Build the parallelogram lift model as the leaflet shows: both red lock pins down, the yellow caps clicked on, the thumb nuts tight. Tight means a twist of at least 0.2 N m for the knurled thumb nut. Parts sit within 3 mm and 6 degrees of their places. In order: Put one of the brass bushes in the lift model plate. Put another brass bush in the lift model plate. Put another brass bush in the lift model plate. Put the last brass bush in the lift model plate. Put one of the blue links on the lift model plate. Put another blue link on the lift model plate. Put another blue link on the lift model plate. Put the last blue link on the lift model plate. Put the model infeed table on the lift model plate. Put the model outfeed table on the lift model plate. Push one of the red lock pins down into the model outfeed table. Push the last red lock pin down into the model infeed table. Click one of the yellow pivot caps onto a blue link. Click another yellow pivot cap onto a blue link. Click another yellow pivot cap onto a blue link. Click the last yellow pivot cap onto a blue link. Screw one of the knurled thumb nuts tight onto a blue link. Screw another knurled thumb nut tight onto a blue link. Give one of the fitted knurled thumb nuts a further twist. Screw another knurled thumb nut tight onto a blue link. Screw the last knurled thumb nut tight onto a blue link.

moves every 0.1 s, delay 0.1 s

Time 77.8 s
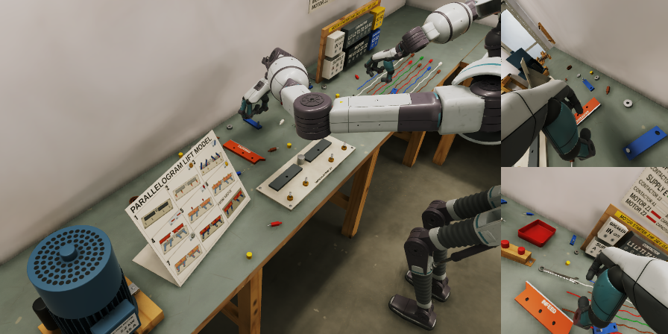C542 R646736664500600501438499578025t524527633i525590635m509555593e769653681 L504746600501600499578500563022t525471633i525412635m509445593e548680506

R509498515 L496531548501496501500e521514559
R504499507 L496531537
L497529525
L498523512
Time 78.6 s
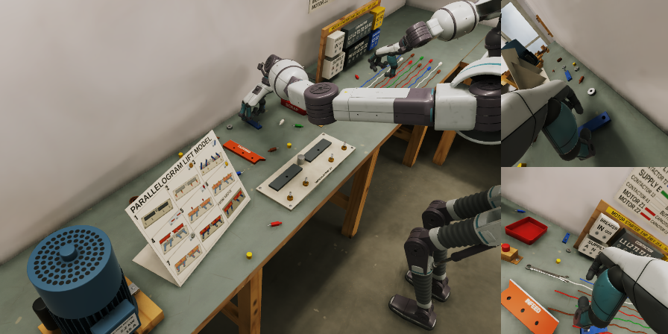C542 R651735671500600501438499578025t524527633i525590635m509555593e778655677 L502766623500600500574500568022t525471633i525412635m509445593e560689535

hold
L499500500
hold
hold
hold
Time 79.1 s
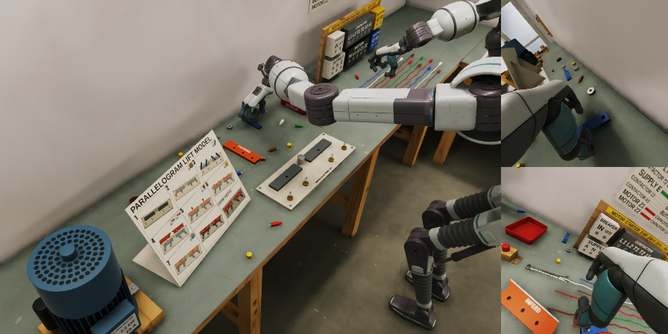C542 R651735671500600501438499578025t524527633i525590635m509555593e778655677 L502767623500600500574500568022t525471633i525412635m509445593e560690535

L500508499
L500515499
L501518499
L500514501
L500511500
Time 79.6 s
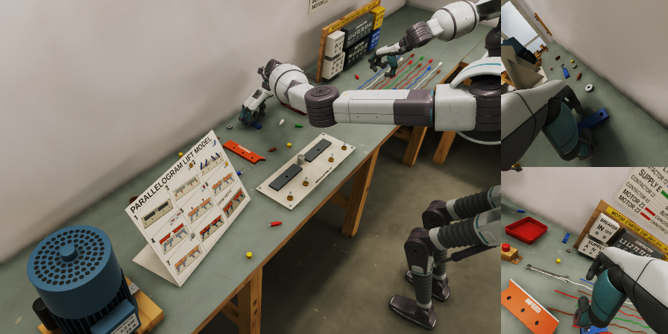C542 R651735671500600501438499578025t524527633i525590635m509555593e778655677 L502771622500600500574500568022t525471633i525412635m509445593e561692536

L500508500e501500503
hold
hold
hold
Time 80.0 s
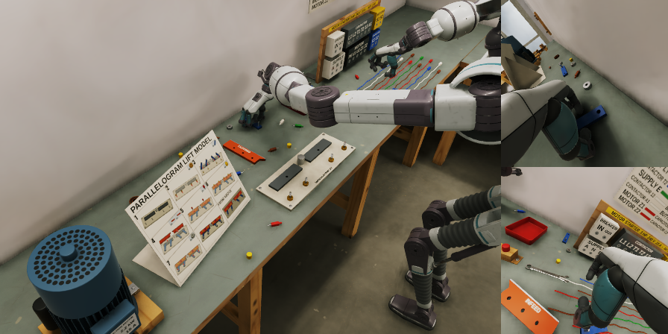C542 R651735671500600501438499578025t524527633i525590635m509555593e778655677 L502774622500600500574500568022t525471633i525412635m509445593e562693537

Lt499497500i500503501
Lt499496500i500504501
Lt500496500i501504501
Lt500497500i500505500
Li500505500
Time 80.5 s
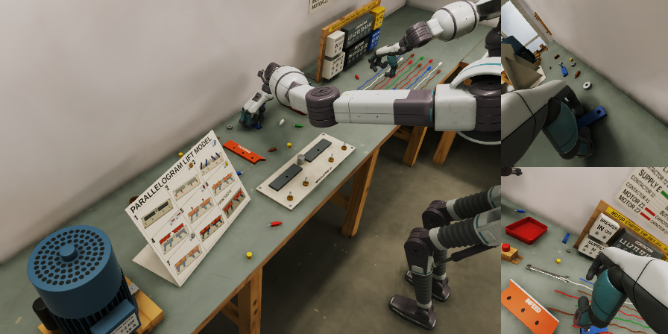C542 R651735671500600501438499578025t524527633i525590635m509555593e778655677 L502774622500600500574500568016t524467633i526416635m509445593e562693536

Lt500498500i500505500
Lt500498500i500504501
Lt500497500i500504501
Lt500497500i500504501
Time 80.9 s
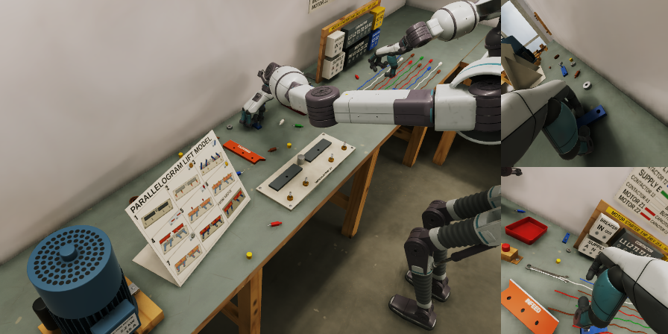C542 R651735671500600501438499578025t524527633i525590635m509555593e778655677 L502774622500600500574500568011t524465633i526422635m509445593e562693536

Lt500501500i500501500
Lt500499499i500502499m500500498
Lt501497498i501503498m500501496
hold
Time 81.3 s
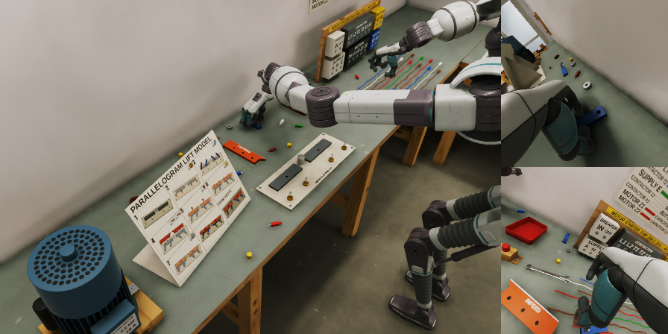C542 R651735671500600501438499578025t524527633i525590635m509555593e778655677 L502774622500600500574500568010t524464633i526423635m509445592e562693536

Lt501496499i501504499m500500496
Lm500500496
Lm500500496
Lt500496499m500500496
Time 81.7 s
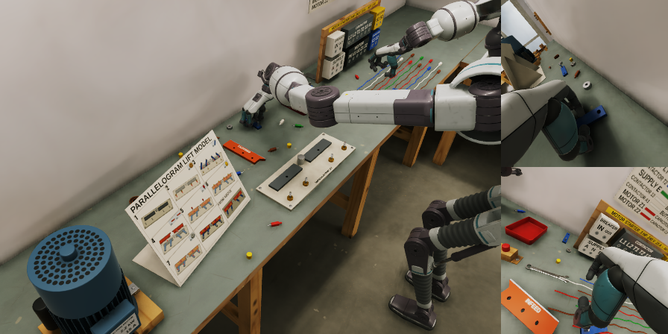C542 R651735671500600501438499578025t524527633i525590635m509555593e778655677 L502775622500600500574500568009t524464633i527424635m509446586e562693536

L501500500m500500496
L501496500
L500491500500502500500m500500496
L499487500500505500500
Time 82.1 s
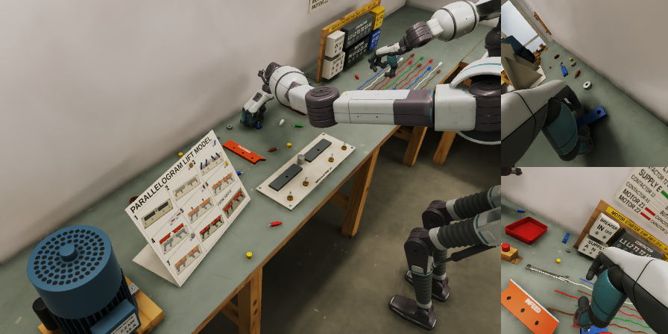C542 R651735671500600501438499578025t524527633i525590635m509555593e778655677 L503774622500600500574500567008t524464633i527424635m509446582e561693536

R500499500 L500483498500511500500
L502479495500518500500m500498499
L502475489500524500500
L503475483500527500500e478481448
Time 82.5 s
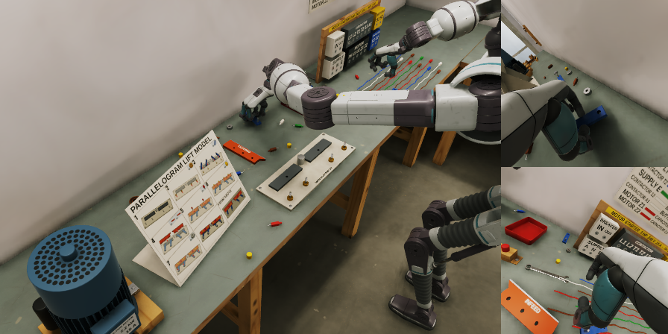C542 R651735671500600501438499578025t524527633i525590635m509555593e778655677 L503766621499600500586501552009t524464633i527424635m509445579e557689529

L505478477500528499500e479481442
L507482473500529499500e483484438
L508487469500529499500e487487436
R500500500 L508490468501529499500e491487436
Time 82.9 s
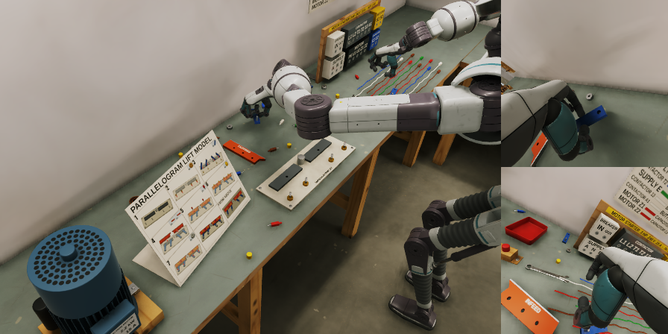C542 R651735671500600501438499578025t524527633i525590635m509555593e778655677 L505758612499600499599501513009t524464633i527424635m509444579e549682506

L509495467501529499500e494488438
L508496468501529499500
L508498467500529499500
L508499467500529499500
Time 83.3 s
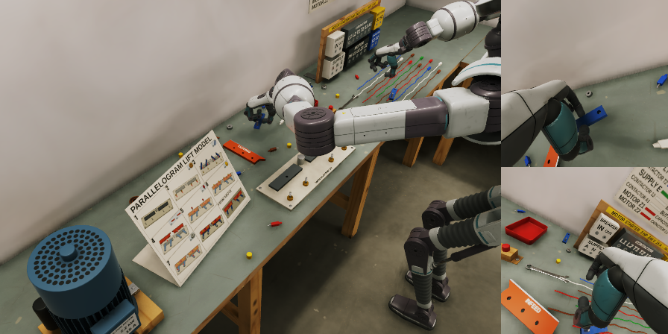C542 R651735671500600501438499578025t524527633i525590635m509555593e778655677 L509755599499600499596501472009t524464633i527424635m509444579e546677481

L508500467501529499500e507491445
L508500467501529499500e508488450
L508500467501529499500
L508501467500530499500
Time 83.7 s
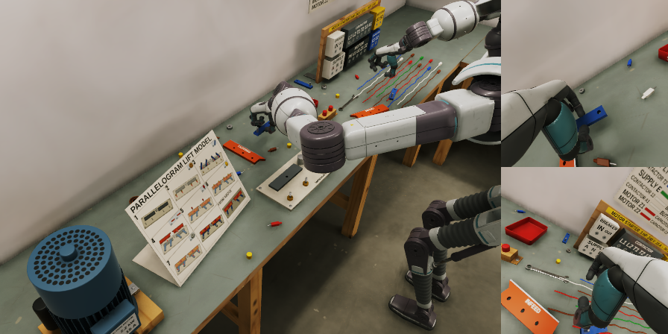C542 R651735671500600501438499578025t524527633i525590635m509555593e778655677 L512755585498600499577501436009t524464633i527424635m509444579e548674459

L507500467500530499500
L507499467500529499500
L507500468501528498500
L507499470501527499500
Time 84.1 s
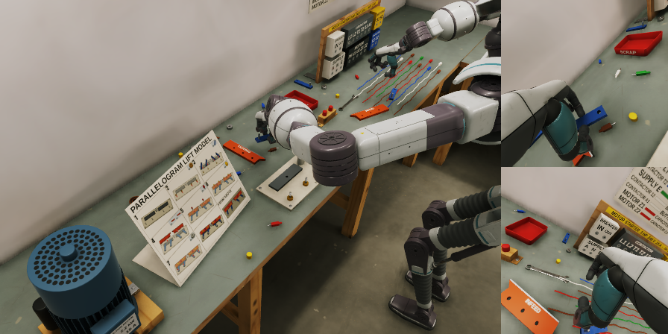C542 R651735671500600501438499578025t524527633i525590635m509555593e778655677 L516756571498600499543500410009t524464633i527424635m509444579e552670443

L506500470500527499500e509493478
L507500469499527499500
L506500469500527499500
L507500469500528499500
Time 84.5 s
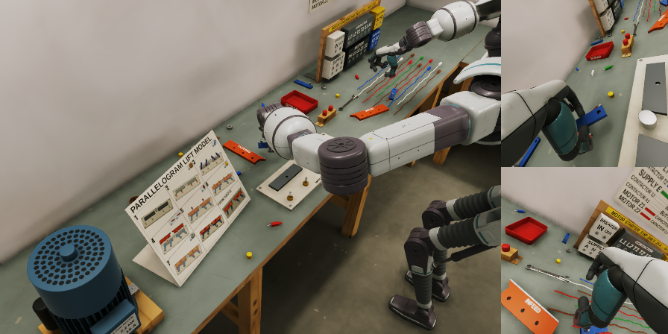C542 R651735671500600501438499578025t524527633i525590635m509555593e778655677 L519755559498600499506499400009t524464633i527424635m509444579e556667433

L507500468499529499500
L508500468499530498500
L508500468500530498500e503501495
L507500468500529499500e501499498
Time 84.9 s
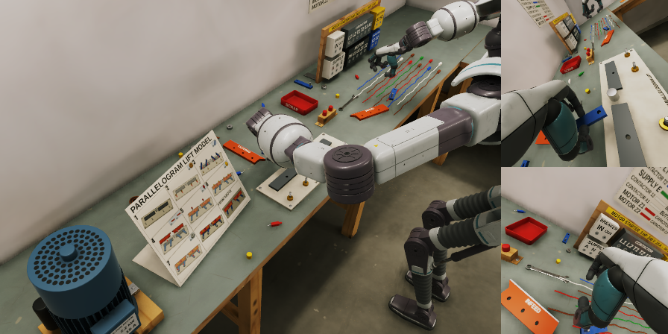C542 R651735671500600501438499578025t524527633i525590635m509555593e778655677 L522755546499600500465500406009t524464633i527424635m509444579e559669428

L507500468499529499500
L508501468498529499500
L508501468498529499500
L508502468499529499500
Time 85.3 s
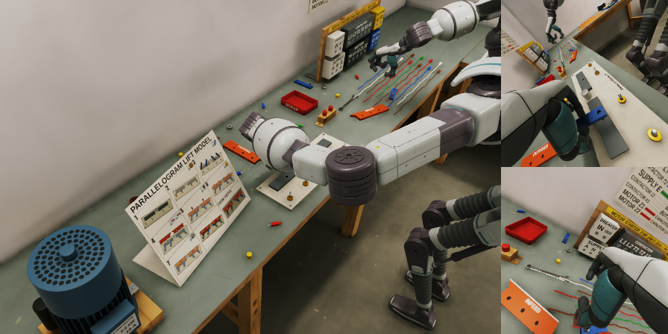C542 R651735671500600501438499578025t524527633i525590635m509555593e778655677 L526756532499600500430499429009t524464633i527424635m509444579e560669426

L508502467499525499500
L508504465499515499500
L508506466e510495483
L506509475
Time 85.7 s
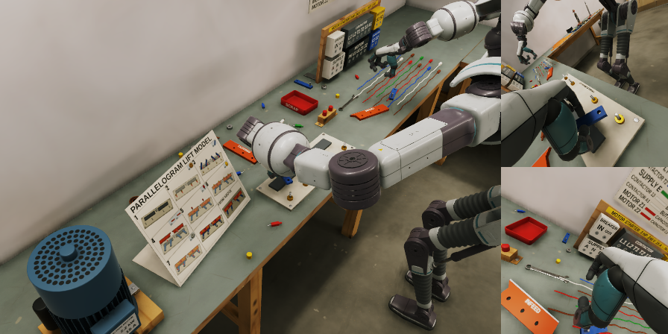C542 R651735671500600501438499578025t524527633i525590635m509555593e778655677 L529757519499600501412500452009t524464633i527424635m509444579e562670423

L503509487499500500500
L501508496
L500505500
Lt502496499
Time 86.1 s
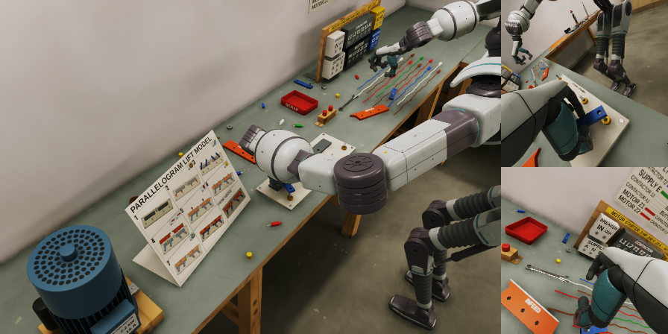C542 R651735671500600501438499578025t524527633i525590635m509555593e778654677 L530760513499600500412499452009t524464633i527424635m509444579e564669419

hold
hold
L500504500
L501507501
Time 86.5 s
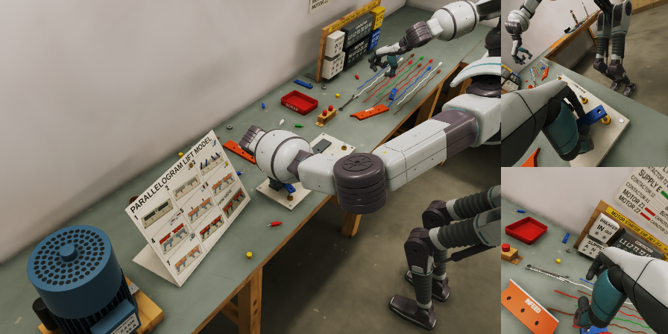C542 R651735671500600501438499578025t524527633i525590635m509555593e778654677 L530761513499600500412499452009t525464634i527424635m509444579e564669420

L501507501
L500505500
L500507499
L500510500
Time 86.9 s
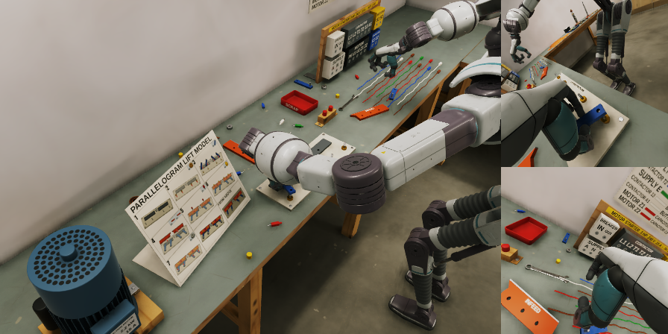C542 R651735671500600501438499578025t524527633i525590635m509555593e778654677 L530763514499600500412499452009t525464634i527424635m509444579e564670420

L500512500
L500513500
L500512499
L500509499t500497499i500503499
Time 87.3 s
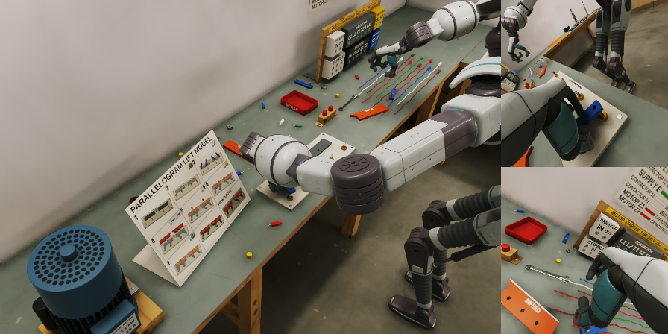C542 R651735671500600501438499578025t524527633i525590635m509555593e778654677 L531768514499600500412499452009t526463633i527424635m509444579e563671421

L500506500t500499500i500501500
Lt500502500i500498500
Lt500503501i500497501
L500499500t500503500i500497500
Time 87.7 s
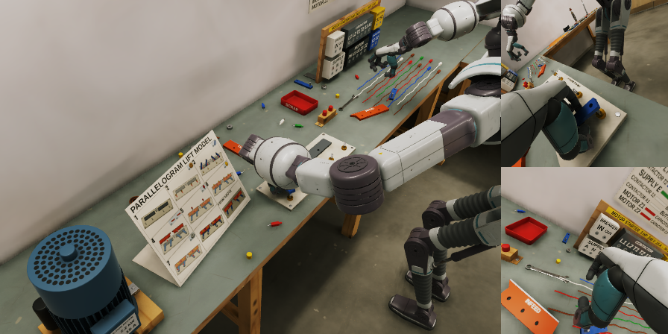C542 R651735671500600501438499578025t524527633i525590635m509555593e778654677 L530770514499600500412499452008t526463633i527424634m509444579e563672422

Lt500503500i500498500
Lt500504500i499495500m500501503
Lt499506500i498493500m500501506
Lt499504500i499493500m500500507
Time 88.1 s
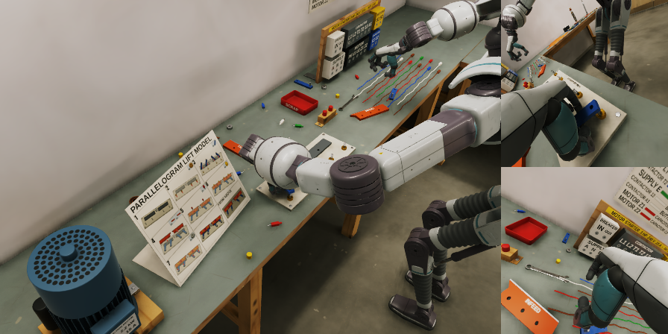C542 R651735671500600501438499578025t524527633i525590635m509555593e778654677 L530770514499600500412499452014t525467633i526420635m509444580e563672422

Lt499502500m500500507
Lm500500507
Lm500501506
hold
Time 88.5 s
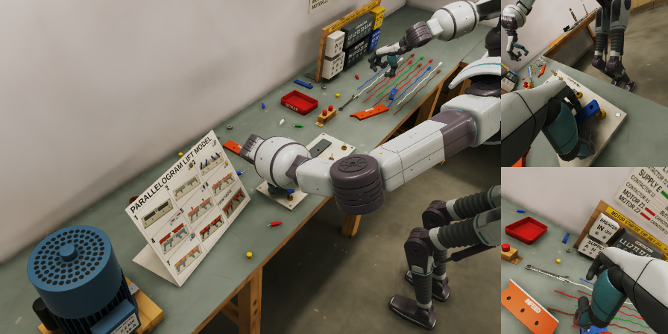C542 R651735671500600501438499578025t524527633i525590635m509555593e778654677 L530770514499600500412499452019t524470633i526414635m509445590e563672422

hold
L500498500497501498500m500500501
L500496501493502496500
L499495502489503495500e488500520
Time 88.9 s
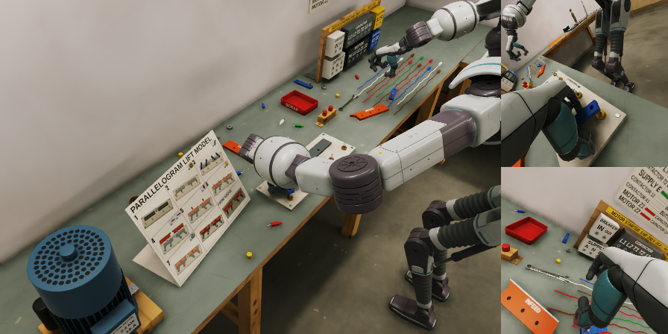C542 R651735671500600501438499578025t524527633i525590635m509555593e778654677 L531769513501600497412500452019t524470633i526414635m509446592e563672422

L498494502488503494500e486499524
L498493503488503494500
L499494502490503495500
L500497500493502496500
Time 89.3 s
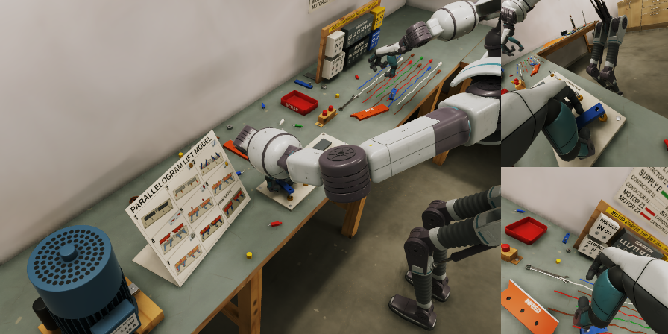C542 R651735671500600501438499578025t524527633i525590635m509555593e778655677 L530766514509598481410499456019t524470633i526414635m509445593e558672431

L500498500495501498500
hold
hold
hold
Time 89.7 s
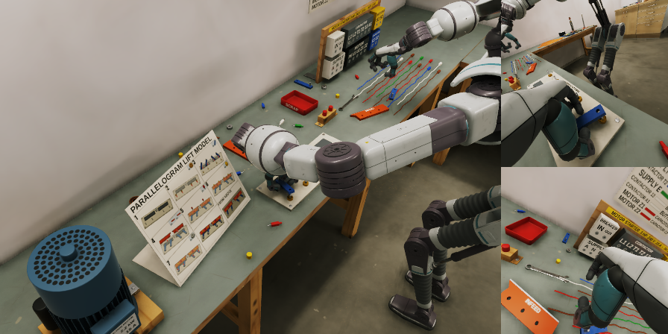C542 R651735671500600501438499578025t524527633i525590635m509555593e778655677 L530766513511596475409499458019t524470633i526414635m509445593e556673436

Lt500497500i500503500
Lt500495500i500504500
hold
Li500504501
Li501504501
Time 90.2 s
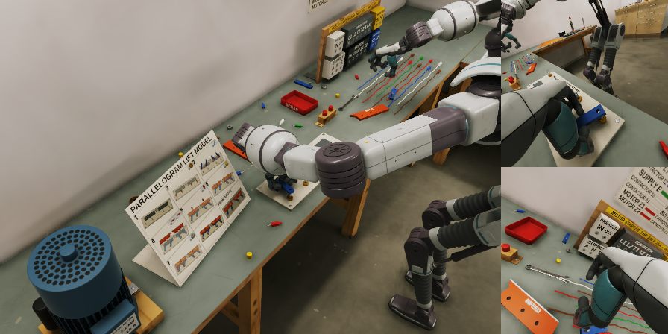C542 R651735671500600501438499578025t524527633i525590635m509555593e778655677 L530766513511596475409499458013t524465633i526418635m509445593e556673436

Lt500499500i501504500
Lt500498500i501505500
Lt500497500i500501500
Lt500501500
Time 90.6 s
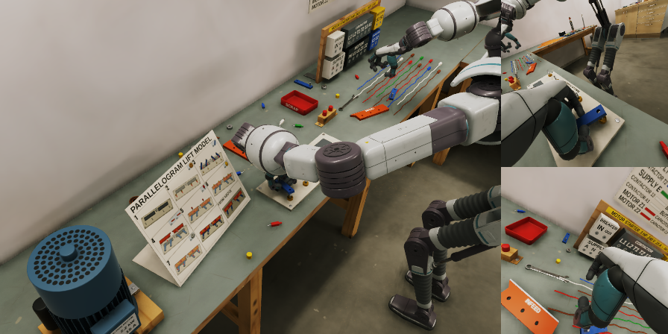C542 R651735671500600501438499578025t524527633i525590635m509555593e778655677 L531766513511596475409499458009t524464633i527422636m509445593e556673436

Lt500499499i500502498m500500498
Lt500498499i500504498m500501496
hold
Lt500496499i501504499m500500496
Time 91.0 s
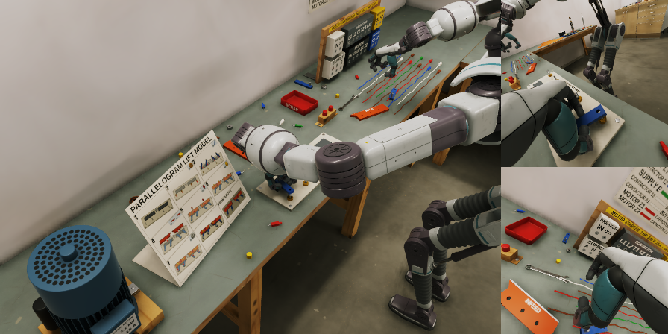C542 R651735671500600501438499578025t524527633i525590635m509555593e778655677 L530766513511596475409499458009t524464633i526423635m509446590e556673436

Lm500500496
Lm500500496
Li500504499m500500496
Lm500500496
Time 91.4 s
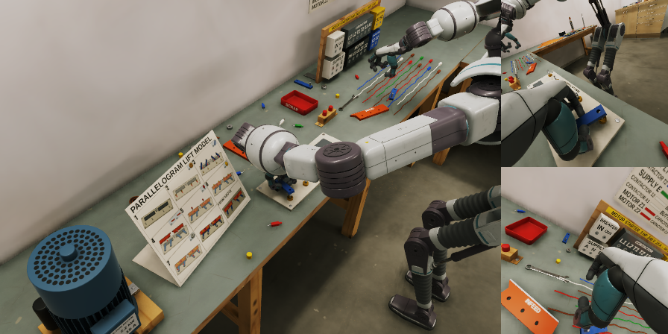C542 R651735671500600501438499578025t524527633i525590635m509555593e778655677 L531766513511596475409499458008t524463633i527423635m509446585e556673436

L500499500m500500496
L500497500501500500500
L500495500502500501500m500499497
L500495499503500502500
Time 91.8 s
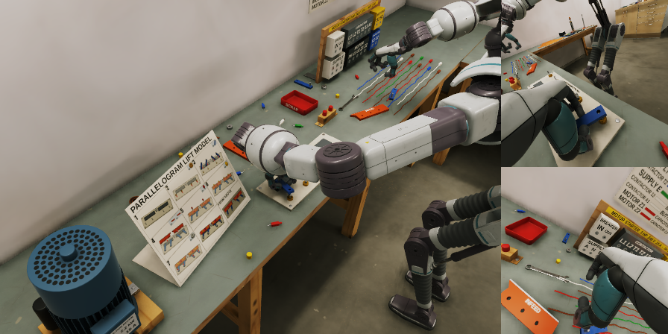C542 R651735671500600501438499578025t524527633i525590635m509555593e778655677 L530765513510597476409499458008t524463633i526423635m509446581e556673435

L501495499505500503500
L501495498507499505500
L501494498508499506500
L500493498509499506500
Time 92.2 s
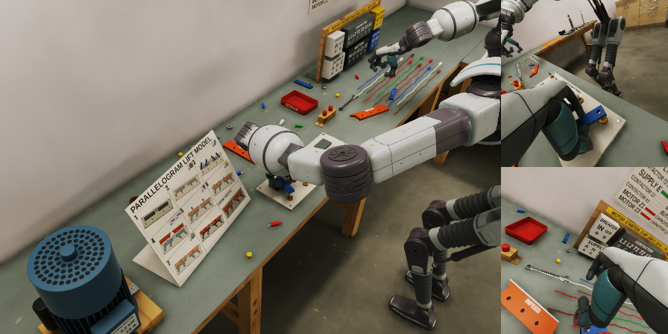C542 R651735671500600501438499578025t524527633i525590635m509555593e778655677 L530763513505599484410497457009t524463633i526423635m509445579e558672430

L501493498508499505500
L501495498507499504500
L500496499506499503500
L500497500504500502500
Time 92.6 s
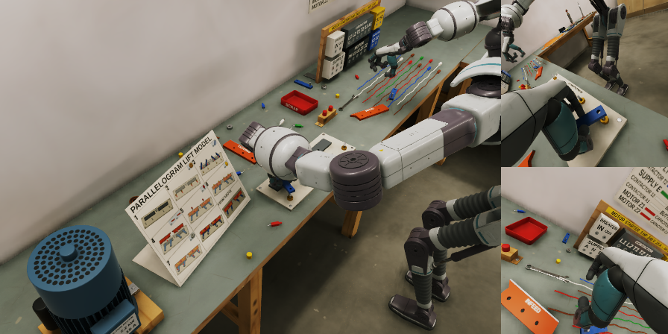C542 R651735671500600501438499578025t524527633i525590635m509555593e778655677 L530761513498600494411496455009t524463633i526423635m509445579e562670422

L500498500503500501500
hold
hold
hold
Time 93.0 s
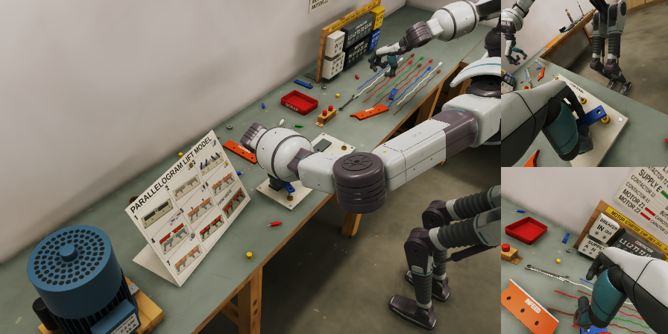C542 R651735671500600501438499578025t524527633i525590635m509555593e778655677 L530760513497600498411496455009t524463633i526423635m509445579e564669420

L500503500500499500500
L501507499501499500500
L501507499
L500506500
L500507501
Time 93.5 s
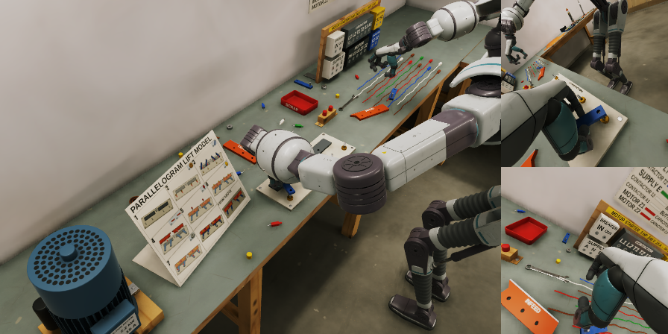C542 R651735671500600501438499578025t524527633i525590635m509555593e778655677 L531762513497600499411497454009t524463633i526423635m509445579e564670420

L500510500
L500512500
L500512500t501495498i501505498m500499499
L500511499
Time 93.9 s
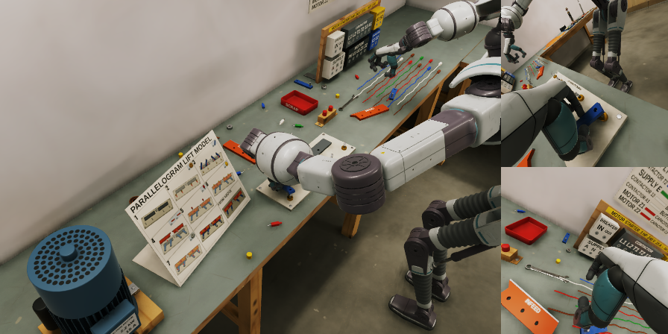C542 R651735671500600501438499578025t524527633i525590635m509555593e778655677 L530766514497600499411497454008t524463633i526424635m509445579e564671421

L500511499t501497500i501504499
Lt500499501i500502500m500501501
Lt500501501i500499500
hold
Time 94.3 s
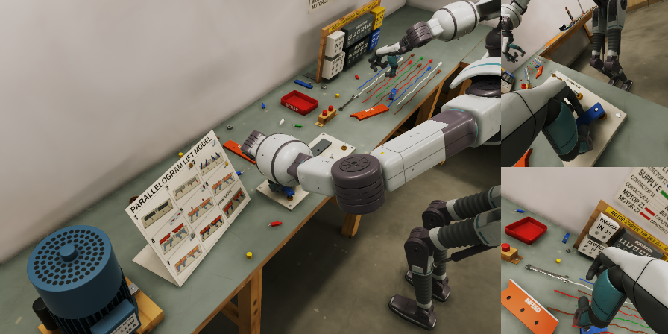C542 R651735671500600501438499578025t524527633i525590635m509555593e778655677 L530768513497600499411497454009t524463632i527423635m509444578e563672421

Lt500501500i500499500
Lt500502500i500499500
Lt500504500i499497500
Lt500507500i499492499m500500504
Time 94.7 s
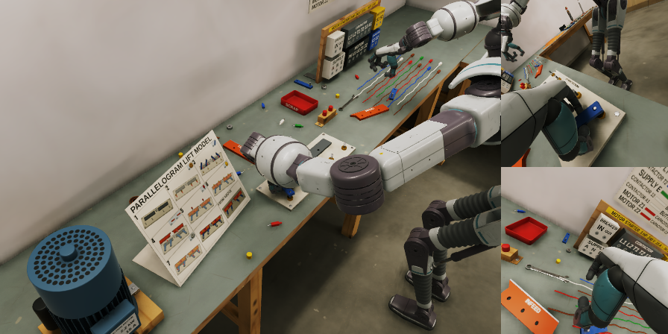C542 R651735671500600501438499578025t524527633i525590635m509555593e778655677 L530769513497600499411497454011t524465633i526422635m509445579e563672421

Lt500505500i499493500m500500507
Lt500502500m500502509
L500500500i500499500m500500508
Lt500498501m500500506
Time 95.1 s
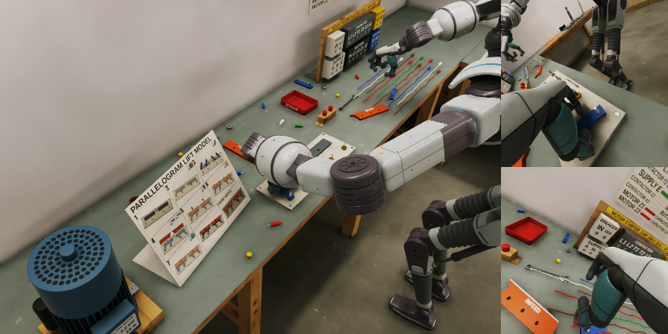C542 R651735671500600501438499578025t524527633i525590635m509555593e778655677 L530769513497600499411497454020t524471633i525414635m509446586e563672421

Lm500499504
hold
hold
L497500500500496499500e499497501
